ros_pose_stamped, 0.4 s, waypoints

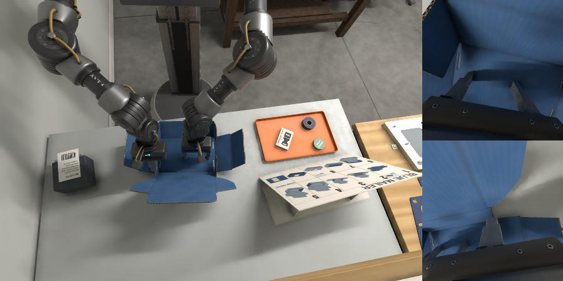R 662 -68 97, 37 1 -93, 2 -100 0, 0. L 597 87 16, 21 0 -98, -1 -100 0, 80. Base. Camera 862 101 910, -35 5 -94, 2 100 4
right_pose: {position: {x: 0.6622, y: -0.0683, z: 0.0974}, orientation: {x: -0.982, y: -0.008, z: -0.187, w: 0.004}}
right_gripper: {position: 0.0000}
left_pose: {position: {x: 0.5973, y: 0.0871, z: 0.0165}, orientation: {x: 0.994, y: -0.007, z: 0.108, w: 0.001}}
left_gripper: {position: 0.0797}
base: {forward: 0.0000, left: 0.0000, turn_left: 0.000}

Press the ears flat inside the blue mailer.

right_pose: {position: {x: 0.6295, y: -0.0694, z: 0.0804}, orientation: {x: -0.983, y: -0.009, z: -0.183, w: 0.001}}
right_gripper: {position: 0.0004}
left_pose: {position: {x: 0.5973, y: 0.0882, z: 0.0046}, orientation: {x: 0.995, y: -0.006, z: 0.105, w: 0.000}}
left_gripper: {position: 0.0798}
